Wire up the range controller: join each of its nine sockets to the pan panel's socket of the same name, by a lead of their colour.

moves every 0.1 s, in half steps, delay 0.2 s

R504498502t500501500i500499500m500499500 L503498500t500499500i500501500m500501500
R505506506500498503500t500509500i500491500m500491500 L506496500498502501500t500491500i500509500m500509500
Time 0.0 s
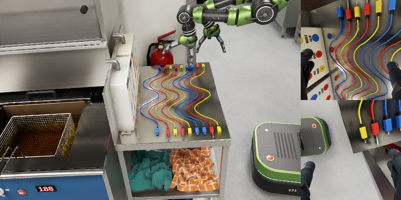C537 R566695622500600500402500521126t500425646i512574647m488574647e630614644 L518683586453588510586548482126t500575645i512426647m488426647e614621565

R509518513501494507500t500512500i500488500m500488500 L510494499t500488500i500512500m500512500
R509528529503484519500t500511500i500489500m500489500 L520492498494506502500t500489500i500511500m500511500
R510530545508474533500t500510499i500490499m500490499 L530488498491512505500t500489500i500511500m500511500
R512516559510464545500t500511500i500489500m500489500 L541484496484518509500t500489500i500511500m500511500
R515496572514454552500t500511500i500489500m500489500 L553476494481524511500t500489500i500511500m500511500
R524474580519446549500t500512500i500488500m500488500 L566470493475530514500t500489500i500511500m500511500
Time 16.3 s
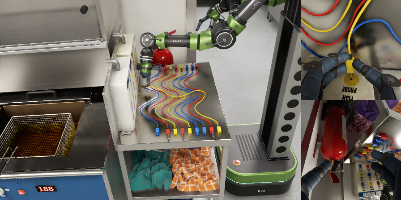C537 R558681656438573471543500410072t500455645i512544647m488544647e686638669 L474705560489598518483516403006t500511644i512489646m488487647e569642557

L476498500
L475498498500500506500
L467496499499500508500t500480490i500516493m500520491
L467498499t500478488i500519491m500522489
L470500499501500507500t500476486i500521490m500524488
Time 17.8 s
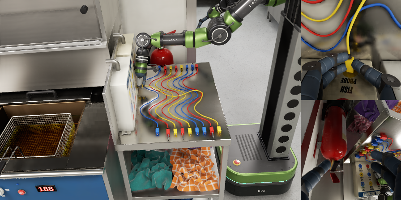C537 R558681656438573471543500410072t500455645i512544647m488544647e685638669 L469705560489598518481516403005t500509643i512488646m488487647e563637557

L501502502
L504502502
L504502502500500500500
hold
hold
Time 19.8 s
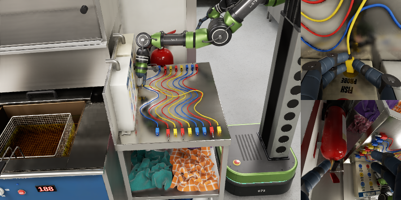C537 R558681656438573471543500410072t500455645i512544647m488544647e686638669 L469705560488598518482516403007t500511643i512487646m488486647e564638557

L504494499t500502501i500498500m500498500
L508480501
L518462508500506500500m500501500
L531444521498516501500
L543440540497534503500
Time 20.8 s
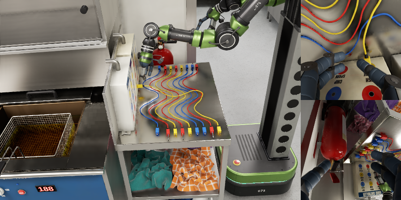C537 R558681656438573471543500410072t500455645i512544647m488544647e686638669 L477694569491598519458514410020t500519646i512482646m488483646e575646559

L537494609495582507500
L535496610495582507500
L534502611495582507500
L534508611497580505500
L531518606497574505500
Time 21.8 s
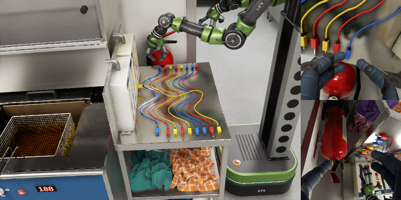C537 R558681657438573471543500410072t500455645i512544647m488544647e685638669 L492697612503599515400504494020t500519646i512482646m488483646e586650568

hold
L503502500
hold
hold
L503518500501506502500
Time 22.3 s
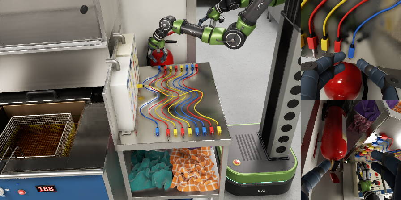C537 R558681657438573471543500410072t500455645i512544647m488544647e686638669 L492701614503599515400504497020t500519646i512482646m488483646e586650569

L504540502501512502500
L504554502
L503556500
L502546499
L502534499
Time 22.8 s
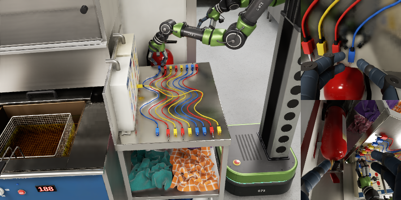C537 R558681657438573471543500410072t500455645i512544647m488544647e686638669 L493707615504599516400503502020t500519646i512482646m488483646e586650568

L502520499
hold
hold
hold
Li500500501
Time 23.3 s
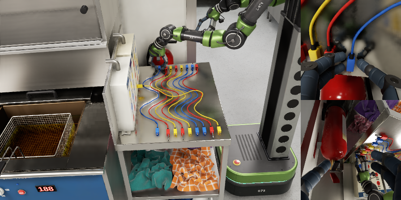C537 R558681657438573471543500410072t500455645i512544647m488544647e686638669 L493712615504599516400503502019t500519646i512483646m488483646e586650568

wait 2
Lt500495499i500504500m500503500
Lt500494500i500505500m500504500
Li500506500m500504500
Lt500495500i500505500m500504500
Lt500495498i500504499m500503499
Lt500485492i500512494m500511495
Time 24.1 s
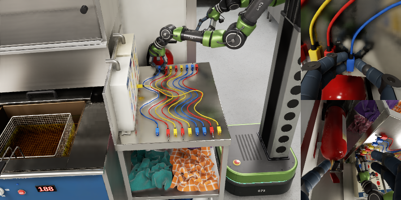C537 R558681657438573471543500410072t500455645i512544647m488544647e685638669 L493712615504599516400503502011t500514646i512487647m488486647e586650569

Lt500476486i500520490m500519491
Lt500477487m500519491
Lt500482492i500515494m500515494
Lt500483492
L502494499
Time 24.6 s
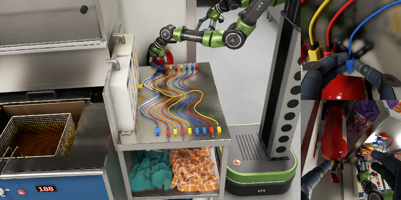C537 R558681657438573471543500410072t500455645i512544647m488544647e685638669 L492712615504599516400503502006t500511644i512488646m488487646e586650568

L502480496
L502462493500498500500
L502448490502478499500
L504440486502456496500
L502436485505436493500
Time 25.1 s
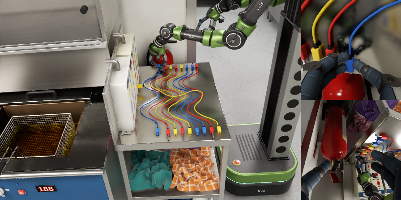C537 R558681657438573471543500410072t500455645i512544647m488544647e685638669 L492709614503599516400503502006t500511644i512488646m488487646e586650568

L501434480505426493500
L499436477505422493500t500481491i500516493m500516493
L499440472505420493500t500483491i500515493
L495448461503420492500t500480489i500517492m500517492
L493460453503420492500t500478488i500520491m500520491
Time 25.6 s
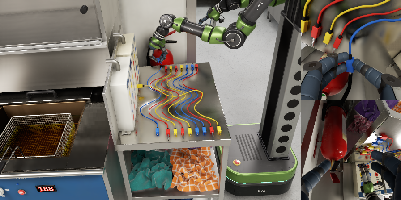C537 R558681657438573471543500410072t500455645i512544647m488544647e686638669 L492697611500598520409508459006t500511644i512488646m488487646e586650569

L486482448503418492500t500475486i500522490m500522490
L482506446503418492500t500478488i500520491m500520491
L475524453505418493500t500483492i500515494m500515494
L470538460505422493500
L457548469503432495500i500515493
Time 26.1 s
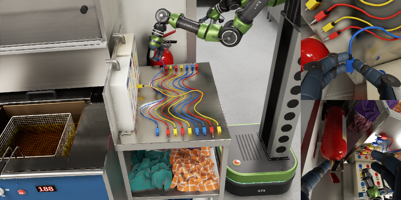C537 R558681657438573471543500410072t500455645i512544647m488544647e685638669 L489692602494598521446514417006t500510644i512488646m488487646e581648570

L444554475503444495500
L440550483502464496500
L445540489t500480490i500517492m500518492
L465524493t500478488i500519491m500520491
Lt500475486i500522490m500522490
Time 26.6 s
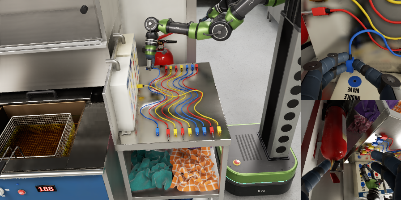C537 R558681657438573471543500410072t500455645i512544647m488544647e686638669 L479702597489598519484518403006t500511644i512488646m488486646e570640571

Lt500478488i500520491m500520491
Lt500483492i500515494m500515494
Li500515493
hold
L496500498498498501500
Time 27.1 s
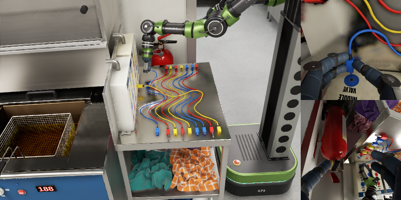C537 R558681657438573471543500410072t500455645i512544647m488544647e686638669 L476704596489598519486518403006t500511644i512488647m488486646e565635572

L487500498498496501500
L480498499
L479498497
L477496498
L480498499500498503500
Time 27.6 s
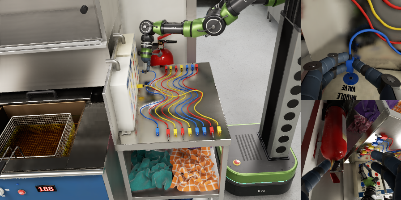C537 R558681657438573471543500410072t500455645i512544647m488544647e686638669 L474705596489598518487517402006t500511644i512488646m488486646e563633573

L480498499
L480498499500500506500
L477496498501500507500t500482491i500516493m500517493
L475498498501500507500t500479489i500519491m500519492
L475498498t500477487i500521490m500521490
